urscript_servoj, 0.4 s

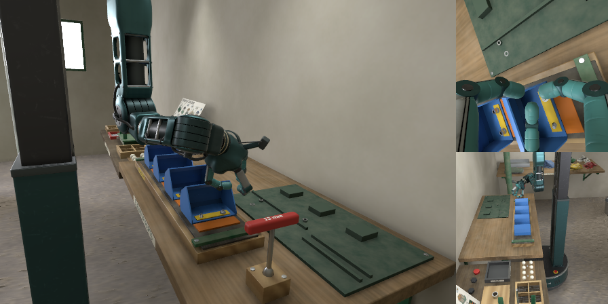R joints 79 -6 103 73 -111 88, 286 -173 971, 46 24 -85, -72 -46 -52, 21, tips 0 -19 136, 16 9 136, -16 9 136. Torso joints 842. Base. Camera -74 -758 1242, 47 84 -26, 88 -48 4
servoj([1.3849, -0.1029, 1.8004, 1.2685, -1.9326, 1.5431])
rq_move(218)
set_thumb([0.000, -0.019, 0.136])
set_index([0.016, 0.009, 0.136])
set_middle([-0.016, 0.009, 0.136])
set_torso([0.842])
set_base([0.000, 0.000, 0.0000])

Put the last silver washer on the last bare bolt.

servoj([0.8115, 0.0036, 1.9236, 0.9892, -1.9544, 1.6448])
rq_move(219)
set_base([0.000, 0.000, 0.0003])
